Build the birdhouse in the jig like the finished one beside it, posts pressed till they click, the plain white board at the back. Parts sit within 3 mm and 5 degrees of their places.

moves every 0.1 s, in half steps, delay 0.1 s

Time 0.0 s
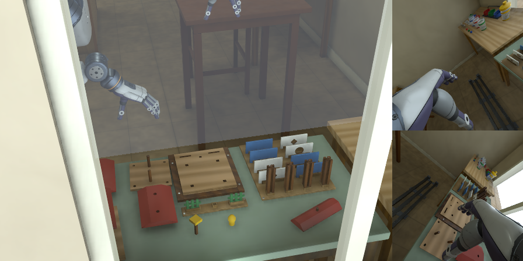C535 R442709578500600500598500519096t515488623i521606624m504606625r487607622l472604602e339680561 L515661667500600500402500482096t515512623i521394624m504394625r487393622l472396602e450635733

hold
B501500498
B502500493
B505500486
B508500479
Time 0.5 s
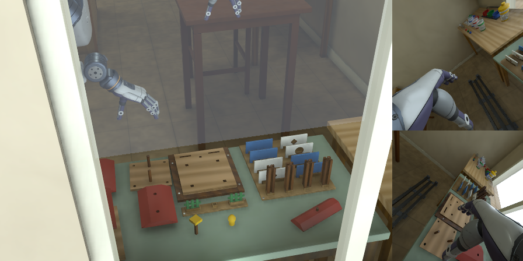C535 R441709578500600500598500517096t515488623i521606624m504606625r487607622l472604602e339680561 L515661665500600500401500483096t515512623i521394624m504394625r487393622l472396602e451635732

B511500472
B514501466
B517501459
B519501453
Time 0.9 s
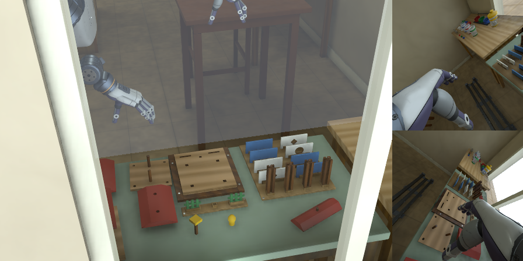C535 R438709572500600500600500509096t515488623i521606624m504606625r487607622l472604602e335680564 L519661653500600500400500492096t515512623i521394624m504394625r487393622l472396602e460635726

B522503446
B525504441
B528505436
B531507432
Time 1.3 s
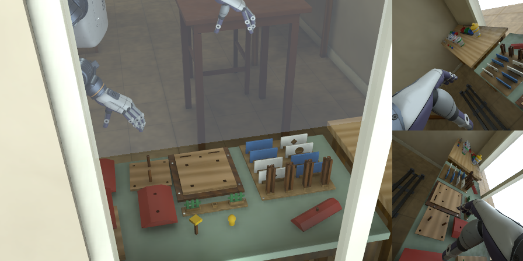C535 R431709563500600500600500493096t515488623i521606624m504606625r487607622l472604602e329680571 L524661630500600500400500508096t515512623i521394624m504394625r487393622l472396602e477635712

B533510427
B535513423
B536515420
B537517417
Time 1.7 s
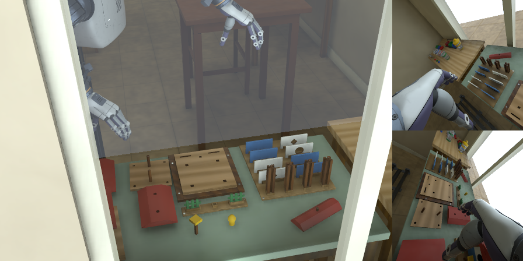C535 R421709556500600500596500471096t515488623i521606624m504606625r487607622l472604602e323680585 L527661601500600500404500529096t515512623i521394624m504394625r487393622l472396602e497635692

B538521415
B537524414
B537527412
B535529411
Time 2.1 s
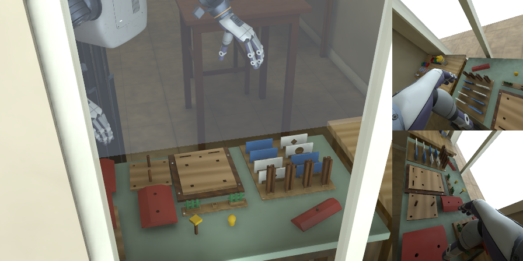C535 R409709554500600500586500449096t515488623i521606624m504606625r487607622l472604602e321680606 L523662572500600500414500552096t515512623i521394624m504394625r487393622l472396602e516635667

B533531412
B530532414
B527534415
B524534418
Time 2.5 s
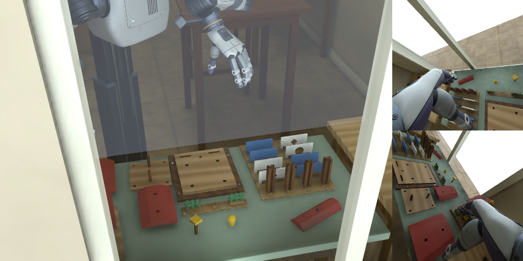C535 R397709561500600500570500428096t515488623i521606624m504606625r487607622l472604602e325680633 L511662549500600500430500572096t515512623i521394624m504394625r487393622l472396602e529635642

B521533420
B518533422
B515532425
B512530430
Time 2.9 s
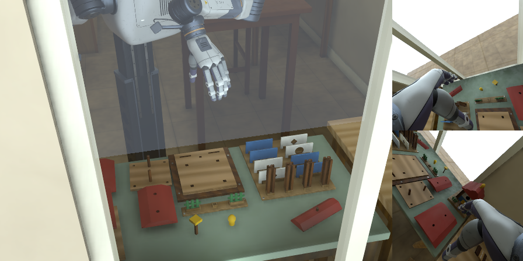C535 R386709573500600500551500414096t515488623i521606624m504606625r487607622l472604602e333680660 L495662536500600500449500586096t515512623i521394624m504394625r487393622l472396602e534635621

B509527435
B507525439
B505522445
B504520451
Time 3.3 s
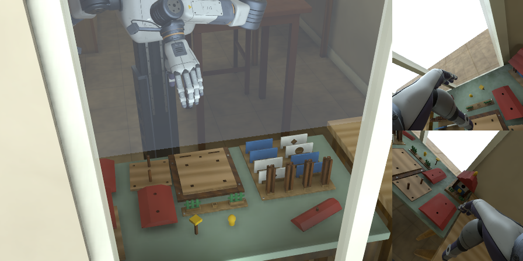C535 R379709588500600500534500406096t515488623i521606624m504606625r487607622l472604602e343680684 L478661530500600500466500594096t515512623i521394624m504394625r487393622l472396602e533635606

B503517457
B502515463
B501512469
B500509477
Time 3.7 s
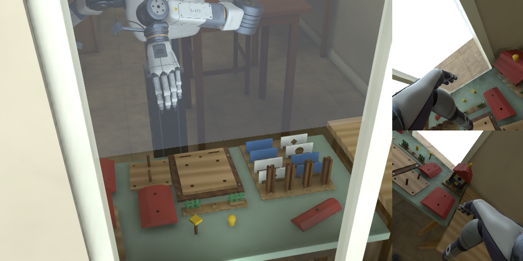C535 R374709599500600500523500403096t515488623i521606624m504606625r487607622l472604602e352680699 L466662529500600500478500597096t515512623i521394624m504394625r487393622l472396602e529635597

B500506484
B500503491
hold
hold
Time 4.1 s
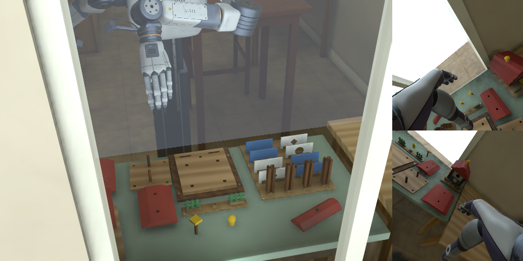C535 R373709603500600500518500402096t515488623i521606624m504606625r487607622l472604602e355680705 L461661530500600500482500598096t515512623i521394624m504394625r487393622l472396602e527635594

hold
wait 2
Li499500500m500504500
Li498500500m500524497r500516501l500505502
Li496500500m501551480r500543492l502529507
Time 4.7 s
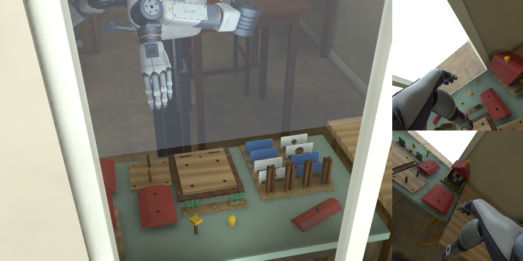C535 R373709603500600500519500402096t515488623i521606624m504606625r487607622l472604602e355680705 L461661530500600500482500598096t515512623i521394624m504395625r487393622l472396602e527635594

Li495500500m502555456r502562465l506558491
Lm502535456r503548448l507559463
Lm501512473l505533455
Lm501503492l501507466
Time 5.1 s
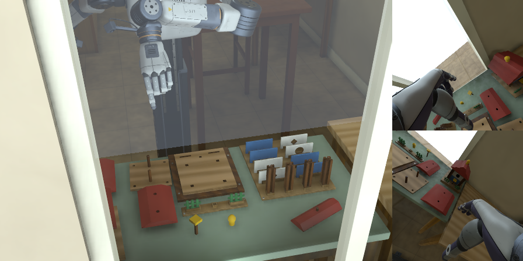C535 R373709603500600500519500402096t515488623i521606624m504606625r487607622l472604602e355680705 L461662530500600500482500598072t515512623i516395624m506454586r489456590l478454594e527635594

Lm500501495l500500489
Lr500500495l500500495
hold
R505500495501500498500
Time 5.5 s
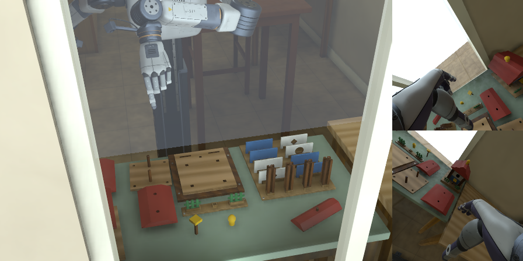C535 R373709603500600500519500402096t515488623i521606624m504606625r487607622l472604602e355680705 L461661530500600500482500598071t515512623i515396624m506456575r490460569l479462562e527635594

R513500491499498496500
R521502485498498493500
R528502481496498491500e501520480
R536500475497496489500e500526471
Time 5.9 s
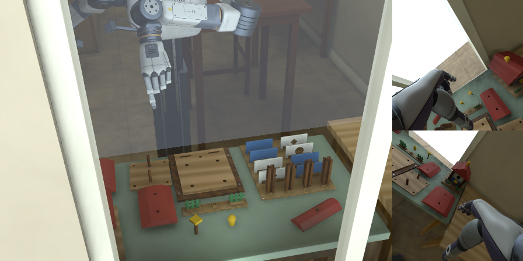C535 R375709601503600499519499402096t515488623i521606624m504606625r487607622l472604602e354681703 L461661530500600500482500598071t515512623i515396624m506456574r490460566l478461560e527635594

R544498469497494487500e498530462
R553498465496494484500e498530456
R560496463497494482500e499532452
R567492460497492482500e497534443
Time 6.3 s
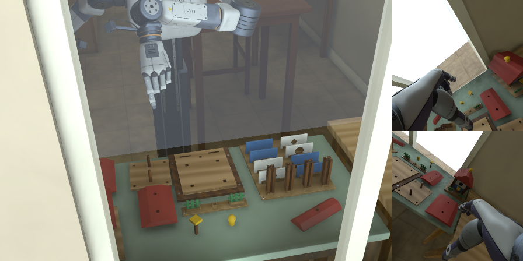C535 R384709596511599497522495403096t515488623i521606624m504606625r487607622l472604602e354686697 L461661530500600500482500598071t515512623i515396624m506456574r490460566l478461560e527635594

R572488458497490482500e497532435
R578484457497488481500e498532431
R583480457497488481500e498530425
R586476458497486481500e498528418
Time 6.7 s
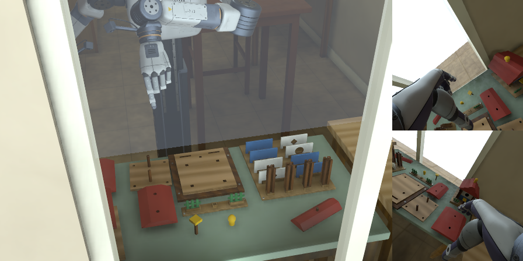C535 R398707588523597497527490404096t515488623i521606624m504606625r487607622l472604602e354692684 L461661530500600500482500598071t515512623i515396624m506456574r490460566l478461560e527635594

R587474462497486482500
R589468464498484485500
R588466468499484487500e498510404
R587466472501482490500e497502399
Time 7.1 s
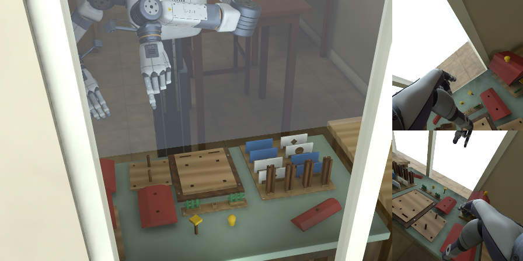C535 R416702580535594498535485408096t515488623i521606624m504606625r487607622l472604602e354697667 L461662530500600500482500598071t515512623i515396624m506456574r490460566l478461560e527635594

R584468475500484494500e498494402
R578466480501484496500e499486400
R573466483501484498500e498478402
R566470487502486501500e498472404
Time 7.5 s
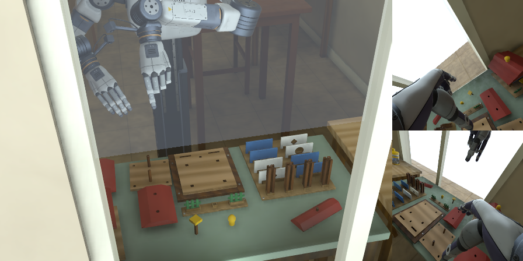C535 R432695575539592503545484412096t515488623i521606624m504606625r487607622l472604602e353696647 L461661530500600500482500598071t515512623i515396624m506456574r490460566l478461560e527635594

R560474487501488504500e497464408
R549478489502492507500e495456413
R541480488502494509500e494448417
R532484490501496513500e492442423
